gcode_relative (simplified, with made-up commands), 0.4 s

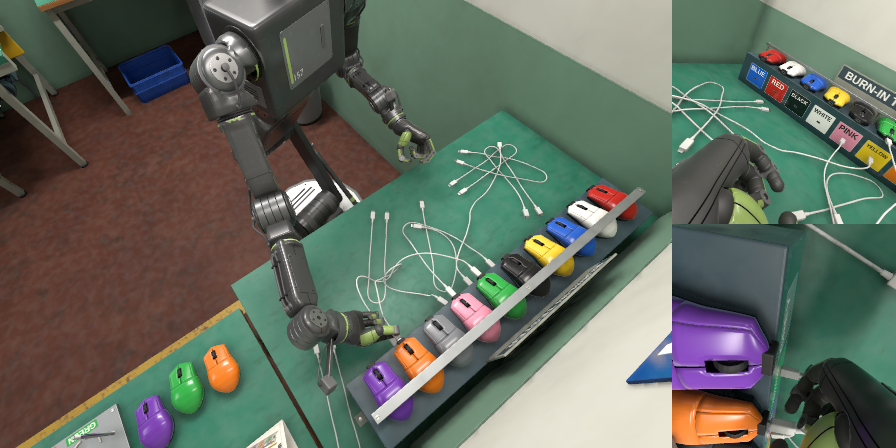R 629 -348 105, 69 72 -10, -11 -2 -99, 14, tips 17 27 107, 17 67 108, 6 43 74, -10 40 68, -22 38 59. L 402 72 95, 50 -72 -47, -82 -57 0, 10, tips 17 -29 106, 17 -65 108, 6 -43 74, -10 -40 66, -21 -39 59. Base. Camera 640 -518 855, -34 34 -87, 77 63 -5

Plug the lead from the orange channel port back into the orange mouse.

T1 G91 G1 X-14.3 Y1.4 Z-2.9 A-20.7 B0.9 C2.7 S13.0
T1 M100 (thumb) 0.2 1.0 0.2
T1 M100 (ring) -0.2 -0.2 -1.7
T2 G91 G1 X0.0 Y0.0 Z0.0 A0.0 B0.0 C0.0 S9.9
